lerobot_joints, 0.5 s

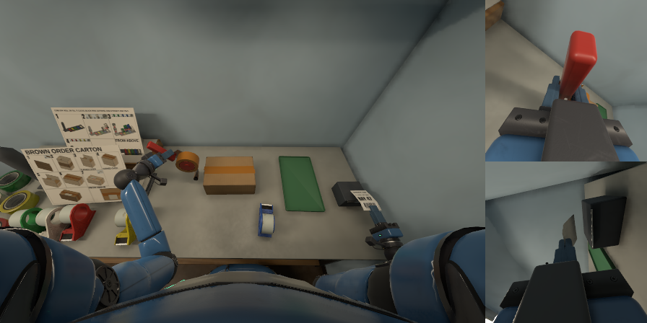R joints 79 1 85 91 -79 -4, 374 -564 136, 100 1 0, 0 0 -100, 0. L joints 31 7 111 46 -69 -2, 602 352 231, 88 -26 -41, 5 -79 61, 26. Torso joints 755. Base. Head 0 52. Camera 106 0 814, 61 0 -79, 0 -100 0
{"right_j1.pos": 78.6, "right_j2.pos": 0.9, "right_j3.pos": 84.9, "right_j4.pos": 90.8, "right_j5.pos": -79.0, "right_j6.pos": -4.5, "right_grip.pos": 0, "left_j1.pos": 30.7, "left_j2.pos": 7.2, "left_j3.pos": 111.1, "left_j4.pos": 45.7, "left_j5.pos": -69.2, "left_j6.pos": -2.0, "left_grip.pos": 28, "t1.pos": 755.0, "forward.pos": 0.0, "left.pos": 0.0, "turn_left.pos": 0.0, "pan.pos": 0.0, "tilt.pos": 52.1}

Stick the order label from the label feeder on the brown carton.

{"right_j1.pos": 68.7, "right_j2.pos": -1.4, "right_j3.pos": 97.7, "right_j4.pos": 86.0, "right_j5.pos": -84.1, "right_j6.pos": 4.3, "right_grip.pos": 0, "left_j1.pos": 30.9, "left_j2.pos": 7.2, "left_j3.pos": 111.3, "left_j4.pos": 46.1, "left_j5.pos": -69.3, "left_j6.pos": -1.8, "left_grip.pos": 0, "t1.pos": 755.2, "forward.pos": 0.0, "left.pos": 0.1, "turn_left.pos": 0.0, "pan.pos": 0.0, "tilt.pos": 52.1}
